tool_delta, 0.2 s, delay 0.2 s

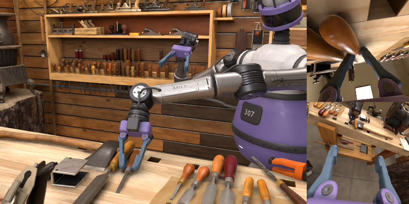R 86 147 1245, -40 51 -76, -91 -11 40, 100. L -65 354 723, -14 74 -65, 98 0 -21, 17. Camera 373, 0 24 97, 100 0 0

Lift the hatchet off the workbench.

L492511492501500502483
